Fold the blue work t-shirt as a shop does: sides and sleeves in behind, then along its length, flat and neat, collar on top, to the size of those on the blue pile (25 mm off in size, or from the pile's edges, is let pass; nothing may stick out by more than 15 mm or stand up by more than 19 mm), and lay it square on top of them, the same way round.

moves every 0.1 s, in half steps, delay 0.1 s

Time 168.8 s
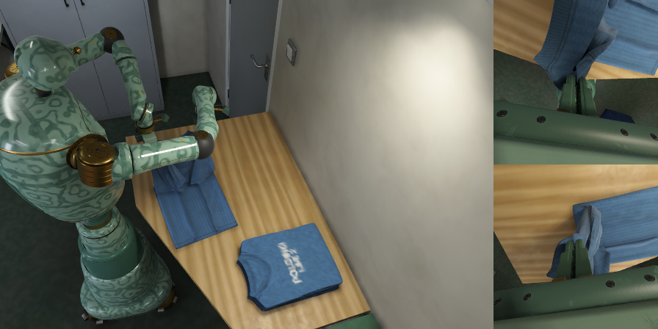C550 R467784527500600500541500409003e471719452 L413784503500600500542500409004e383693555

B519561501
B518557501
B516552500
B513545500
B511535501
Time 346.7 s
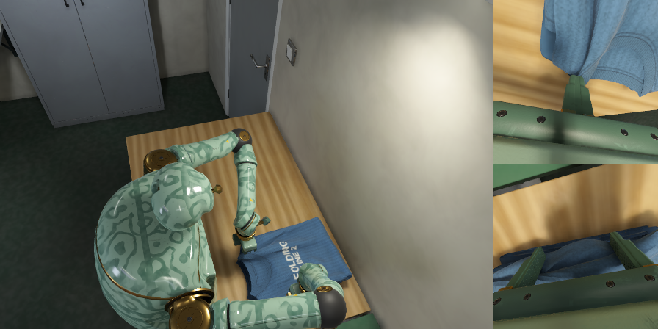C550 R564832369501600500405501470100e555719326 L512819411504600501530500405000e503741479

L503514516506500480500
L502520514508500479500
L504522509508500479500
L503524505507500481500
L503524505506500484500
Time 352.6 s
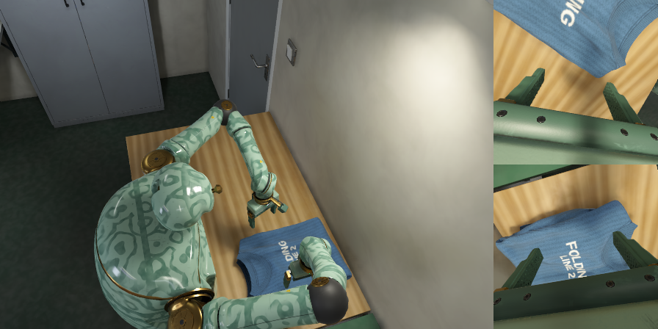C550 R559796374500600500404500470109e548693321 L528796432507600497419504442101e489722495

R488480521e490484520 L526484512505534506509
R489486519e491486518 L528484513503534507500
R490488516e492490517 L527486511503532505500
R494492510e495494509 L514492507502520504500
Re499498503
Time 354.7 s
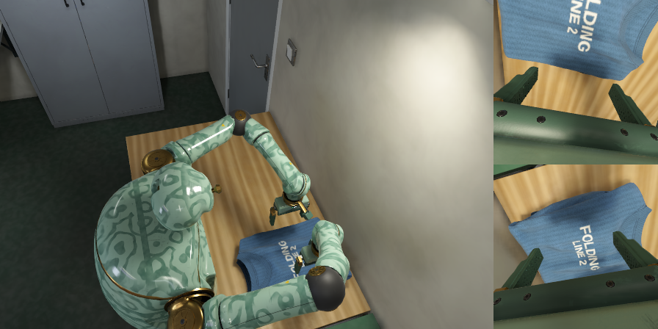C550 R568792384500600500405500470109e549695328 L549792429500600500405500469110e502721482

R499502498 L498502501
R495514494 L495514504
R492528488500500500495 L493528508500500500494
R491540485 L490542511
R489550481500500500496 L488550512500500500496
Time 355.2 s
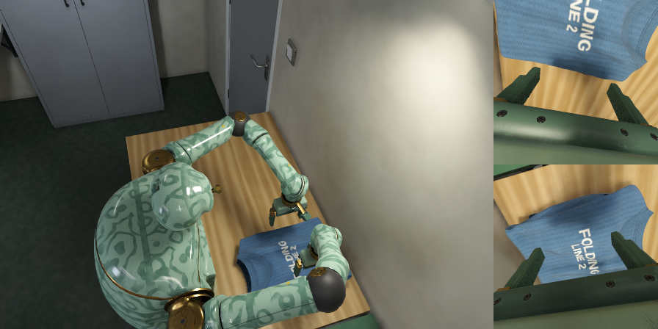C550 R567796382500600500405500470104e549697328 L548797430500600500405500470104e501723483

R489556481 L488558512
R492560484500500500496 L490560511500500500496
R493562486 L492562511
R492564488500502500497 L493564508500500500496
R494562492 L494562505
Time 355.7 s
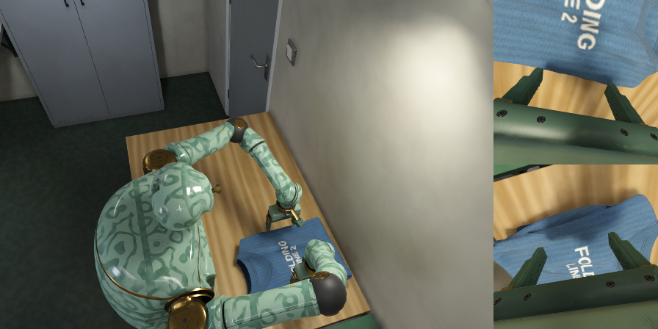C550 R565813378499600500405499470093e552705329 L546813433500600500405500470092e500733485

R495558494501500497497 L495558503
R497550495 L496550502
R499540498 L496540502502502499500
R500522500 L498524501502502499497
hold
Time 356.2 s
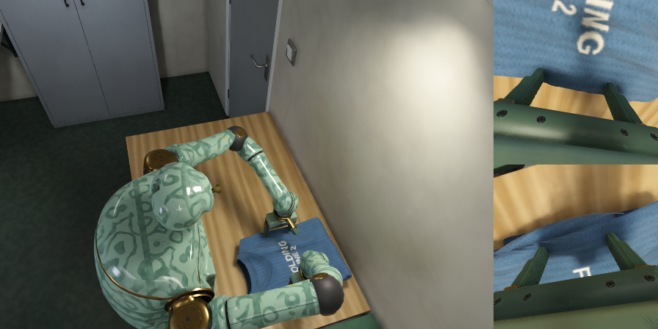C550 R564827377500600500405500470090e554715332 L545827434500600501404500471089e499742483

R500500500500500500500
hold
hold
R499502498 L500502500497498499500
hold
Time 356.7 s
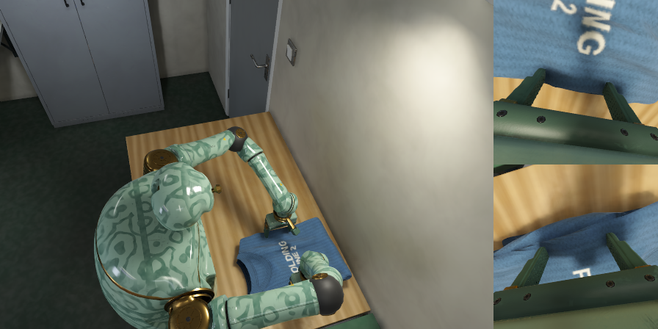C550 R564827377500600500405500470090e554716332 L545827434500600500404500470089e499743483

R498502501 L497504499
R498502501
R500504500 L500502500
L500502500
R496502500 L497502499
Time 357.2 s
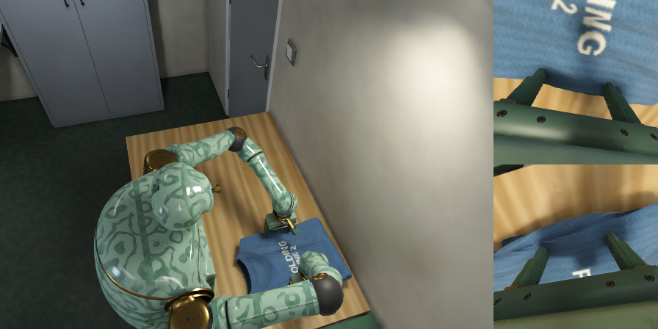C550 R564827377500600500405500470090e554716332 L545827434500600499405500470089e499743483

R492502502 L496502500
R489502501 L495504498
R487502502 L492504497
R486502502501500502500 L492502497
R486502502 L490502498
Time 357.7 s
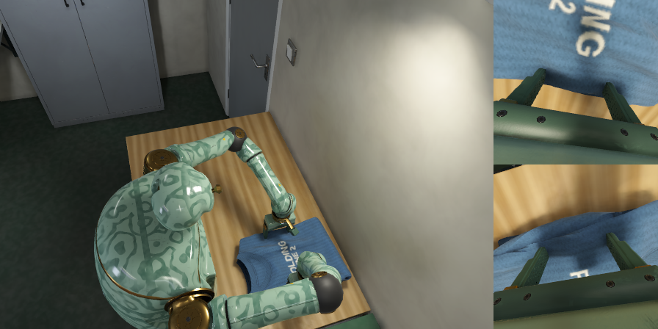C550 R562828377500600500405500470090e553715333 L544828434501600499405501470089e499744483

R486502502 L490502498
R487502502 L490504498
R490502502 L492504497
R494502501501498502500 L492502497
L494502496501500502500
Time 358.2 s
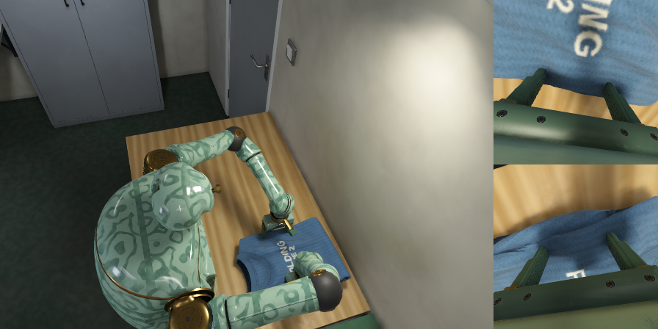C550 R560828377500600500405500470090e553715334 L543828433501600499405501470089e498744484

hold
hold
hold
R496502502498500501500
L495504498
L495504498499502503500
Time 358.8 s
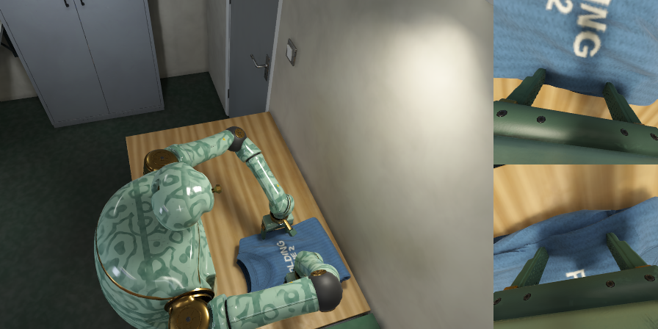C550 R560828377500600500405500470090e553715334 L542828433501600500405500469089e498744484

hold
hold
hold
R496484502 L496486500
R496466502502500499500 L496468500500500500500
R497458499 L499458498
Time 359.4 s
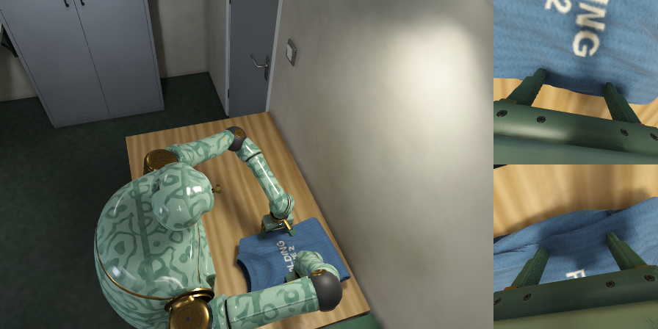C550 R560827377499600500405499470090e553714334 L542827433500600500405500470089e498743484

R499456498500500500506 L502456499501500502507
R509454505 L513454500
R523450511500500500508 L527450505500500500508
R532442516 L535440508
R534436515500500500506 L537434509500500500506
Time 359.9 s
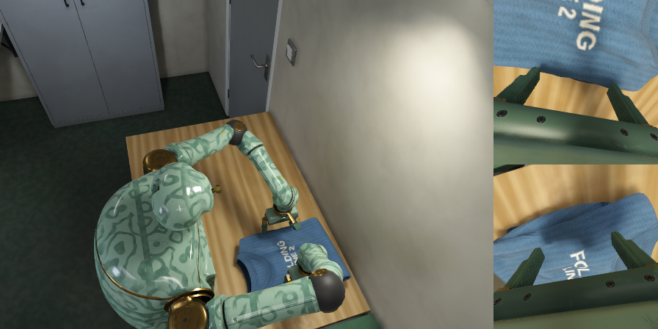C550 R562814379500600500405500470104e552706331 L545815434500600500405500470104e499736485

R531436514 L537436507
R527448511 L531448505
R517470508 L519470502
L505490502
hold
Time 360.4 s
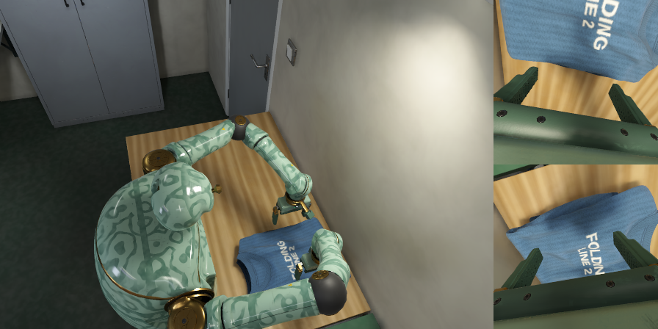C550 R570800382500600501405500470110e551701328 L553801435500600500405500470110e501728483

hold
hold
hold
R499500498
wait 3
R487500495e495488503 L485498496
R473500489 L472498493
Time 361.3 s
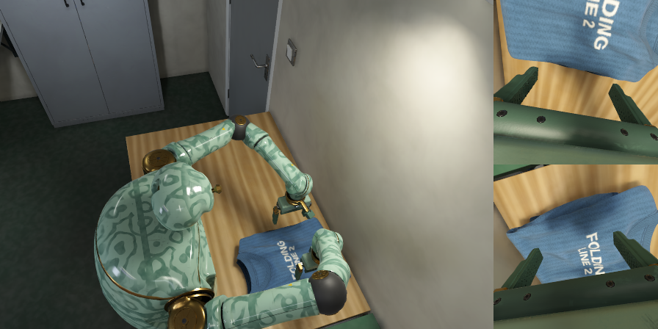C550 R570801382500600500405500470110e551701328 L553801436500600500405500470110e501728483

R460498486 L463498491
R457498485 L457498489
R460500486498502501500 L460498490
R468500489 L467500491
R481500493 L481500493500500500500
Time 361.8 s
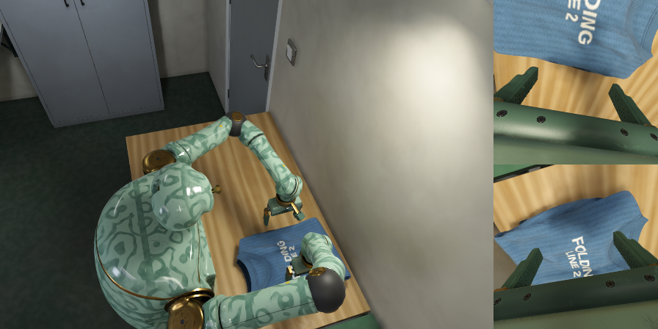C550 R561801378500600500404500470110e549696328 L544801433500600500405500470110e498727487

hold
hold
L498500501
R498498501500496500500 L498500501
R497500499501482502500 L501502502
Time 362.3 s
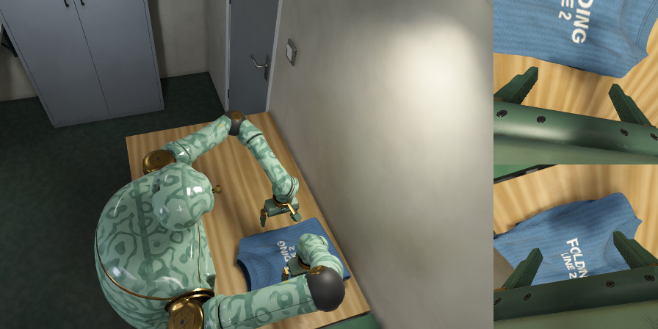C550 R558801378500600500404500471110e548695328 L542801433500600500405500470110e497727488

R496500497501468502500 L504504500
R496502495500464500500 L505504502
R496502497500462500500 L505504502500500500497
R496500497500462500500 L504504503
R495500498500462500497 L505504502
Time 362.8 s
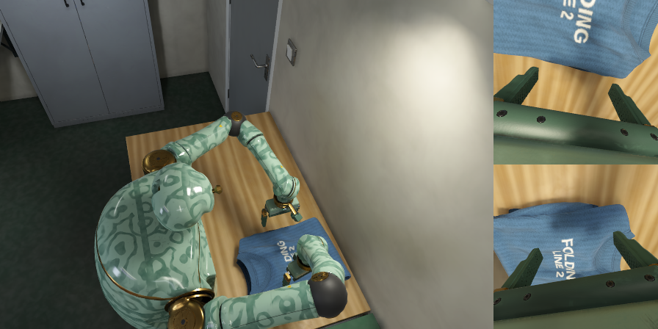C550 R558801377499600500416499446110e550697325 L543802433500600500405500470107e498728487

R496502495500462500500 L505504502
R496502497500464500500e510522480 L505506502
R496502497500464500500e514534469 L505506502
R496504497500464500500 L505504502500500500497
R496504497500462500500e508528481 L505504502
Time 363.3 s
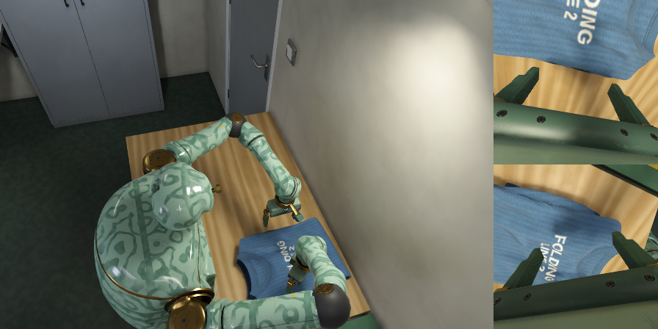C550 R557802377499600499440499420107e552703320 L544803434500600500405500470107e498729487

R495502498500462500497e510534473 L504504503
R496504495500462500500 L504506503
R496504497500462500496 L505504502
R496504497500464500500 L505504502
R496502497500464500500 L505504502500500500497
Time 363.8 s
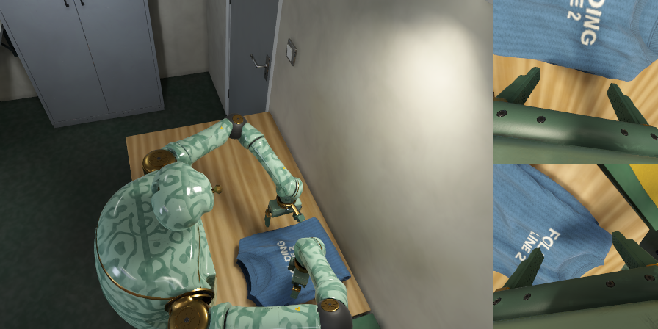C550 R556803376499600499472499404103e554710315 L546805435500600500405500470104e498730486

R496504497500462500500 L505504502
R496504497500462500500 L504504500
R496504497500464500500 L505504502
R496504497500464500497 L505504502
R495504498500462500500 L505506502
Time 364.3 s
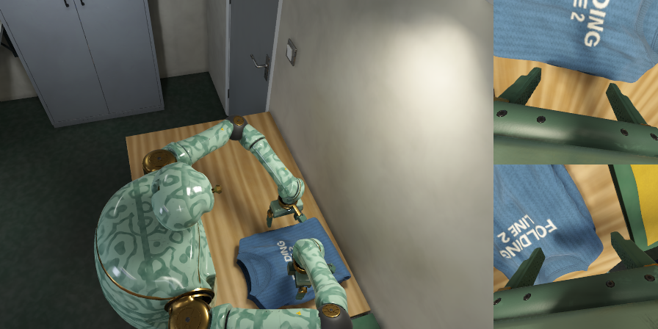C550 R555804375500600499507499400103e555713313 L547806435500600500405500470101e499731486

R496504497499462498500 L504506503
R496504497499464498500 L504504503499500498497
R496506497500464500500 L505504502
R496506497500462500500 L505504502500500500500
R496506497500462500497 L505504502
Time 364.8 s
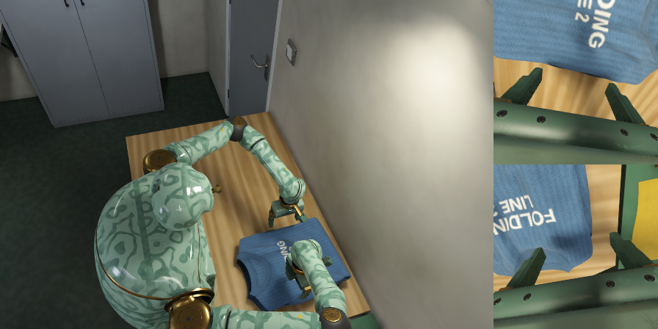C550 R554806375501600498541498409100e555716312 L549808436500600500405500470098e499732485

R496504497500462500500 L505504502
R496504497499464498500 L504504503
R497506499499464498500 L504504503
R497506499500462500500 L505506502500500500497
R496506497500462500500 L505506502
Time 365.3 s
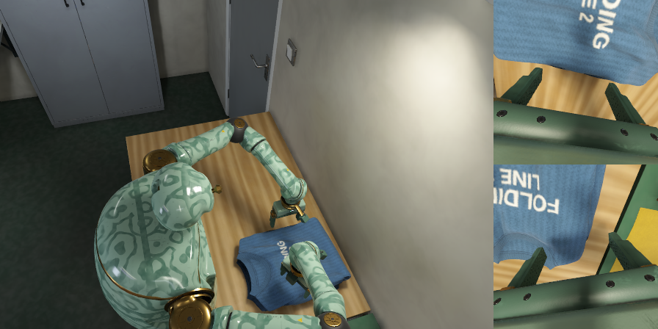C550 R554807374502600498570498429097e555719311 L550809436500600500405500470098e500733485

R496506497500464500500 L504504500
R496506497500464500497 L505504502
R496506497501462497500 L505504502
R497508499501462497500 L505504502
R497508499500464500500 L505504502500500500497
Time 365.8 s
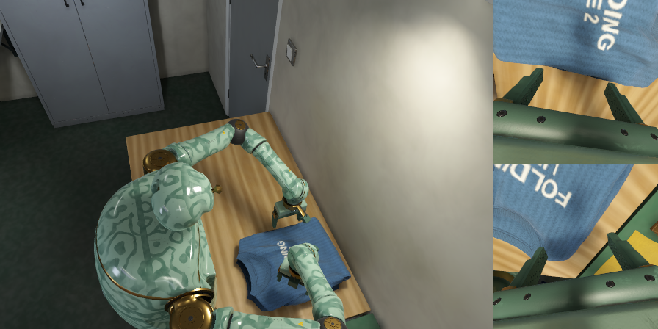C550 R553809373503600499591497458094e555722309 L552811437500600500405500470095e500734484

R497506499500464500500 L504504503
R496506497500462500500 L504504503
R495508498500462500497 L505506502
R495508498499462498500 L505506502
R497508499501464497500 L505504502
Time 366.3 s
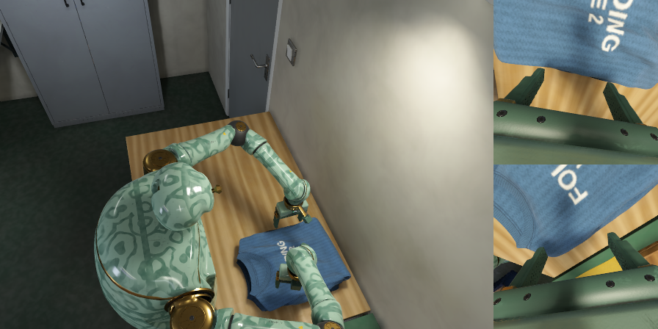C550 R552811373503600500600497493091e555726308 L554812438500600500405500470092e501736483

R497508499502464499500 L505504502500500500497
R496508497500462500500 L504504503500500500497
R497508499500464500500 L504504503
R497504499500480500500 L503502501
R497500499500494500500
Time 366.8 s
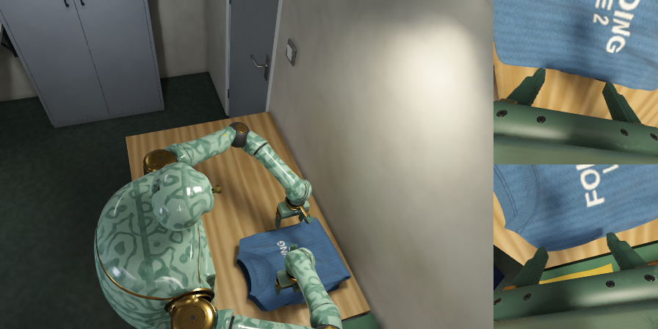C550 R552814373503600501596497528091e555729306 L555814438499600500405499470089e501737482

hold
hold
R500500500
hold
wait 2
R514500511 L500510500
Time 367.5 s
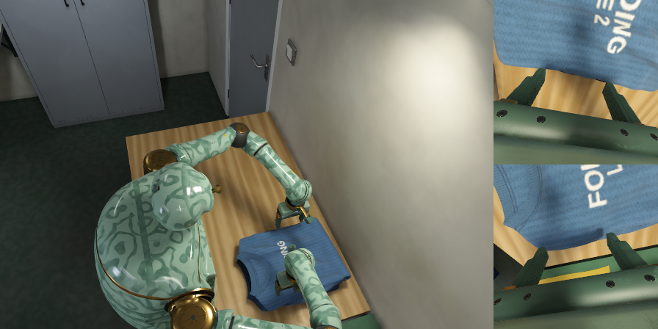C550 R552814373503600501595497530091e555729306 L555814438500600500405499470089e501737482

R531504523 L500522500
R540514528499500503500 L500530500
R540522528 L498534501
R533532522 L500534500501500497500
R524538518501500502500 L499534498
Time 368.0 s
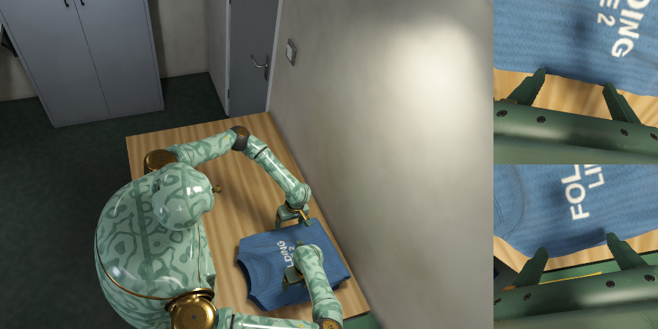C550 R559817378502600501595498530091e556732312 L556820438499600500405499470089e502740481

R515542508499502503500 L499528498
R509540505 L497524499
R503524501 L500514500
R498508501502500499497
R499500498500500500509
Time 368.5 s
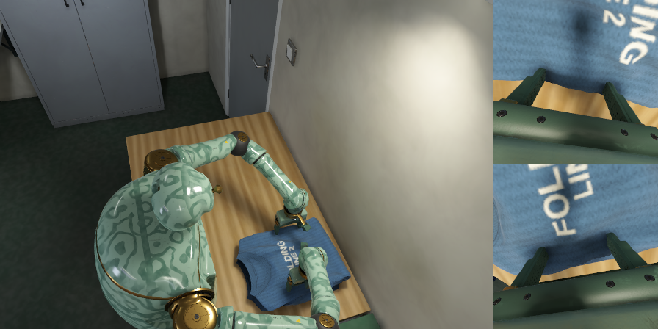C550 R563827381500600500596500530091e555739316 L556827438500600500405500470089e502745479

hold
L498500501
hold
hold
hold
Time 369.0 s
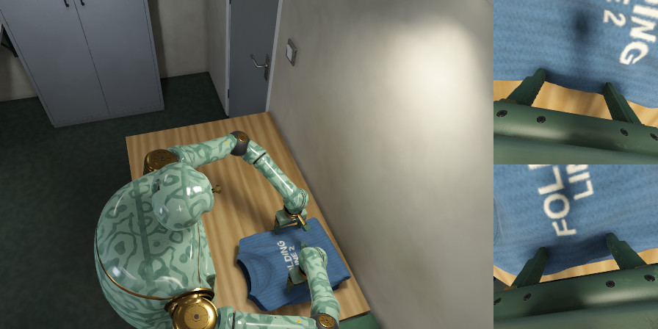C550 R563827381500600500596500530090e555739316 L555827438501600500405500470089e502745480

hold
R500502500 L500502500501500502500
R500502500501498497500
R500502500 L499504498
R500502500500500500500
R498504501 L498502501
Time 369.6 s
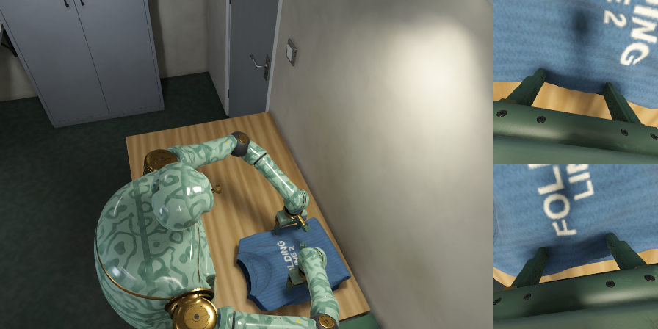C550 R564827381501600500595499530090e555740316 L555828438500600500405500470089e502745479

R496502502
R494502505500502500500 L498502501
R491502509500504500500 L497502499
R489502510500506500500 L496504500
R486502509500506500500
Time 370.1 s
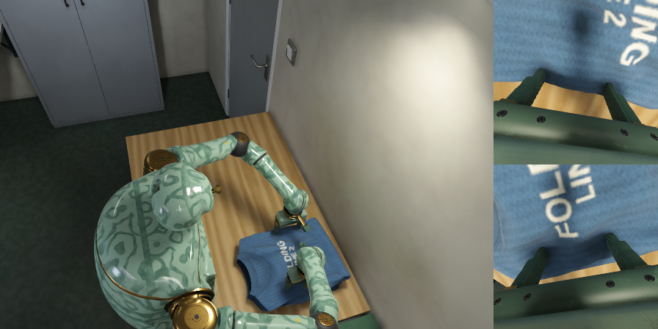C550 R562828382501600500596499528090e555740317 L555828438500600500405500470089e502745479

R486502509500504500500 L496502500
R487502510500504500500 L495502498
R489502510500504500500
R489502510501504502500
R487502510501504502500 L495504498
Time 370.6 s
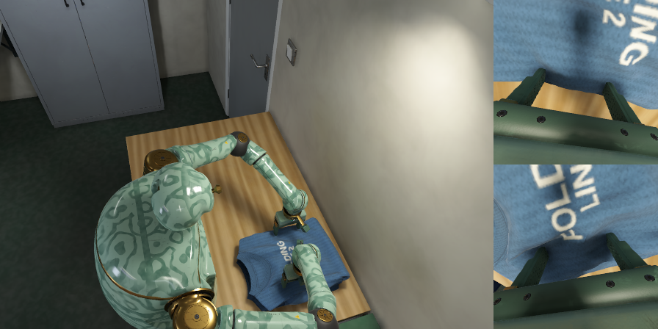C550 R559828384501600500597499524090e555740320 L555828438500600500405500470089e502745479

R487502510500504500500
R487502510500504500500
R487502510501504502500 L495502498
R486502509501504502500
R490502507 L495504498
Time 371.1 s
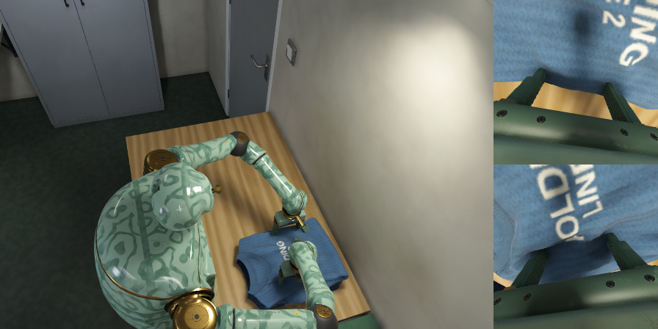C550 R557828387501600500598499519090e555740322 L554828438500600500405500470089e501745480

R494502505500502500500
hold
R496500502
hold
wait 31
R498484501 L496486500
